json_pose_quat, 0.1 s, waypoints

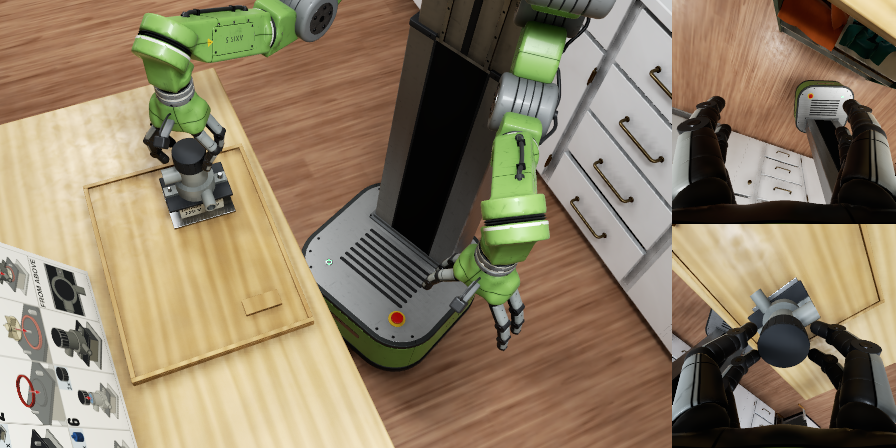R 487 -189 167, -1 0 -100, 53 -85 0, 59, tips 19 -37 146, 18 38 147, -18 37 147, -18 -38 147. L 365 342 147, 0 0 -100, 0 -100 0, 126, tips 18 74 147, 18 -74 147, -18 -74 147, -18 74 147. Base. Camera 889 462 1114, -42 -33 -84, -68 73 5
{"right": {"position": [0.487, -0.189, 0.167], "rotation": [0.001, -0.961, -0.276, 0.003], "gripper": 0.059, "thumb": [0.019, -0.037, 0.146], "index": [0.018, 0.038, 0.147], "middle": [-0.018, 0.037, 0.147], "ring": [-0.018, -0.038, 0.147]}, "left": {"position": [0.365, 0.342, 0.147], "rotation": [0.001, -1.000, 0.000, 0.000], "gripper": 0.126, "thumb": [0.018, 0.074, 0.147], "index": [0.018, -0.074, 0.147], "middle": [-0.018, -0.074, 0.147], "ring": [-0.018, 0.074, 0.147]}, "base": [0.000, 0.000, 0.000]}

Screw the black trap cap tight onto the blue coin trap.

{"right": {"position": [0.488, -0.189, 0.183], "rotation": [0.001, -0.962, -0.272, 0.001], "gripper": 0.073, "thumb": [0.019, -0.047, 0.147], "index": [0.018, 0.047, 0.147], "middle": [-0.018, 0.047, 0.147], "ring": [-0.018, -0.047, 0.147]}, "left": {"position": [0.366, 0.342, 0.147]}}
